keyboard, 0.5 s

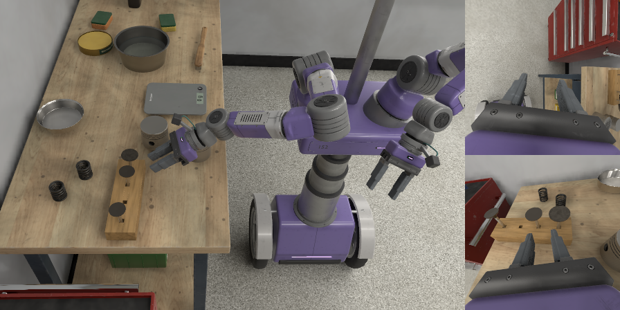R -159 956 823, -83 50 -22, -26 0 97, 34. L 455 882 701, -39 82 -43, -92 -37 14, 60. Camera 1064, 5 74 67, 100 -7 0

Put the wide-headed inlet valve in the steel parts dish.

R> a13 f9 w32 e4
